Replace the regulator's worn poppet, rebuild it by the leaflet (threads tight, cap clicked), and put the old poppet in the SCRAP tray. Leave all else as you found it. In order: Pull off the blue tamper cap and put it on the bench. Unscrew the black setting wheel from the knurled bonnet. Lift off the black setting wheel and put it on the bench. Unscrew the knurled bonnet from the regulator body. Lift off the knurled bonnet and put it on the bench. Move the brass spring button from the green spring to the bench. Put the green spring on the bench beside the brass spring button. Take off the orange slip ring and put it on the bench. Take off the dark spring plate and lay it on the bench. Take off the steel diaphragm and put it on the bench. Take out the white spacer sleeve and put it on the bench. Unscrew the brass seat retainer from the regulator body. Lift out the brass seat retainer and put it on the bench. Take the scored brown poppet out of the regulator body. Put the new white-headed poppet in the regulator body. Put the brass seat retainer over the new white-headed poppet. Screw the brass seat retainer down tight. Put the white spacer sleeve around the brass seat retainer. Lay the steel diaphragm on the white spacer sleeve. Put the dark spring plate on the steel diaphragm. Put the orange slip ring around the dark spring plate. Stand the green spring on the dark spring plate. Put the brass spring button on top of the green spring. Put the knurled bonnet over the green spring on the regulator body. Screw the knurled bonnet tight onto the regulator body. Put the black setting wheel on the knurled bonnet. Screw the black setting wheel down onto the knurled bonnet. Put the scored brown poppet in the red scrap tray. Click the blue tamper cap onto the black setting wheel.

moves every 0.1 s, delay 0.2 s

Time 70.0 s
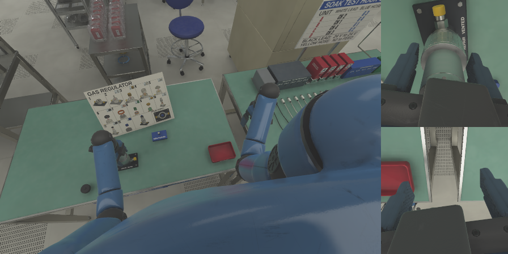C561 R582687364500600500592500539094e555648291 L412710321500600500459500409068e440649246

L500500500500549500500
L500500499500529500500
L500500499500510500500
hold
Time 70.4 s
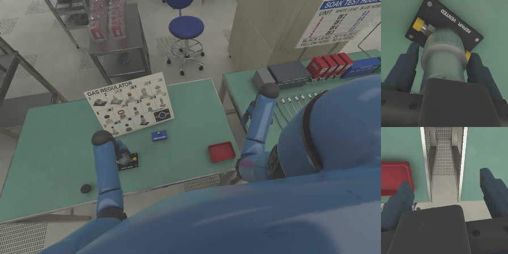C561 R582687364500600500592500539094e555648291 L412710321500600500416500446068e440649246

L500499500500499500460
L500499500500499500460
L500500500500500500460
L500500500
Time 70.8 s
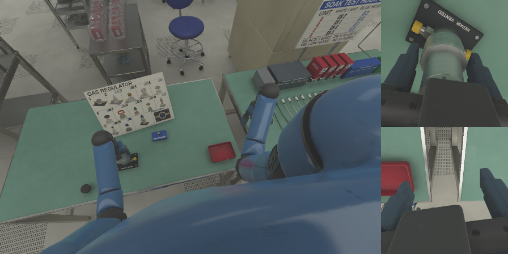C561 R582687364500600500592500539094e555648291 L412710321500600500416500446068e440649246

hold
L500499500500500500460
L500499500500500500490
L500499500500500500490
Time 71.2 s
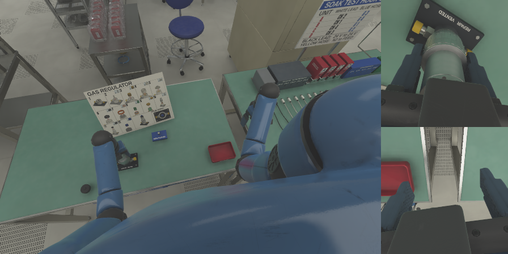C561 R582687364500600500592500539094e555648291 L412710321500600500416500446057e440649246

L500499500500495500490
L500499500500474500500
L500499500500454500500
L500499500500447500500
L499499499500446500500
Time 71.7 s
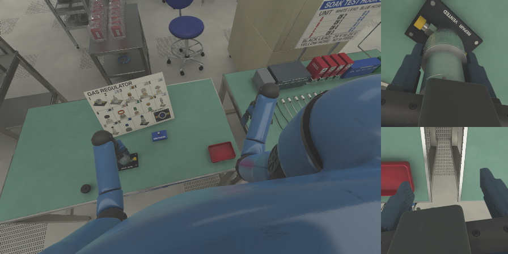C561 R582687364500600500592500539094e555648291 L412710321500600500442500419057e440649246

L499499499500446500500
L499499499500446500500
L499499499500445500500
L499499499500445500500
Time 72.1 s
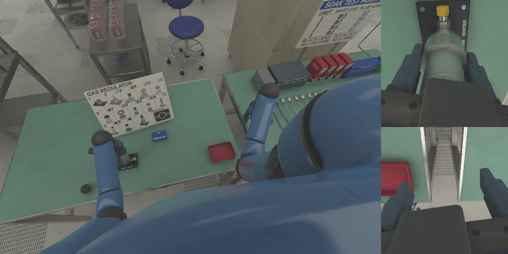C561 R582687364500600500592500539094e555648291 L412710321500600500530500405057e439649246

L500499499500445500500
L500499499500446500500
L500499499500446500500
L500499499500445500500
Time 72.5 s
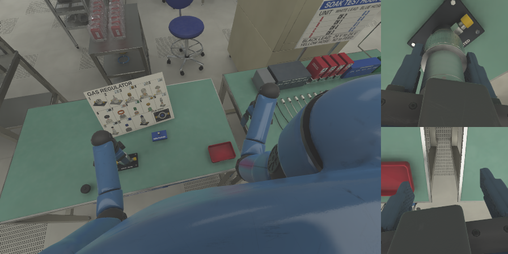C561 R582687364500600500592500539094e556648291 L412710321500600500586500449057e440649246

L500499499500445500500
L500499499500446500500
L500499499500446500500
L500499499500445500500
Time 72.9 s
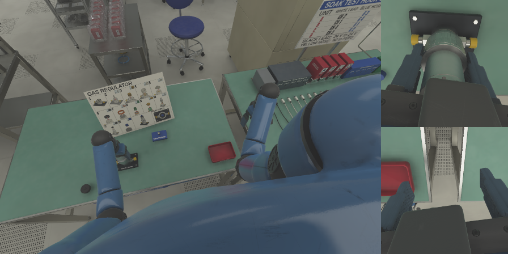C561 R582687364500600500592500539094e556648291 L412710321500600500592500539057e440649246

L500499499500445500500
L500499499500446500500
L500499499500446500500
L500499499500446500500
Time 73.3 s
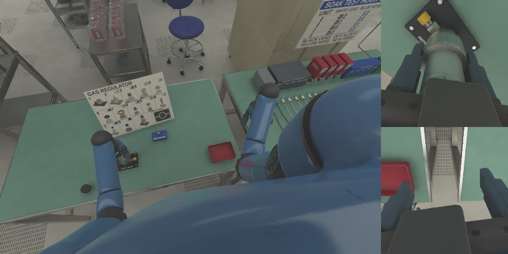C561 R582687364500600500592500539094e556648291 L412710321500600500542500591057e440649246

L500499499500445500500
L500498499500445500500
L500498499500445500500
L500498499500446500500
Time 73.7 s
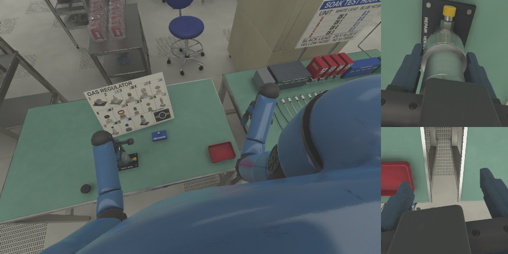C561 R582687364500600500592500539094e556648291 L412710321500600500461500592057e440649246

L500498499500446500500
L500498500500445500500
L500498500500445500500
L500498500500451500500
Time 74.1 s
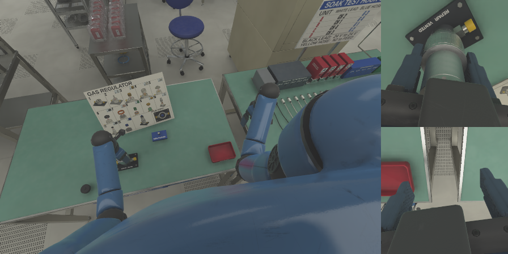C561 R582687364500600500592500539094e556648291 L412710321500600500406500533057e440649246

L500498500500471500500
hold
L500498500500499500500
hold
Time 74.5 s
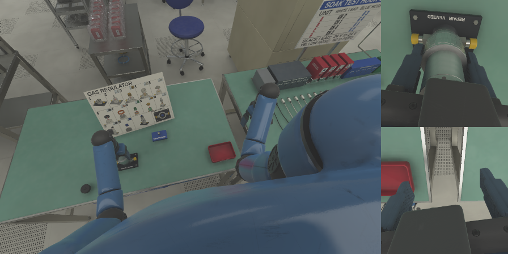C561 R582687364500600500592500539094e556648291 L412710321500600500401500487057e440649246

L500498500500500500511
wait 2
L500499499
L500501499500505500500
L500501499500525500500
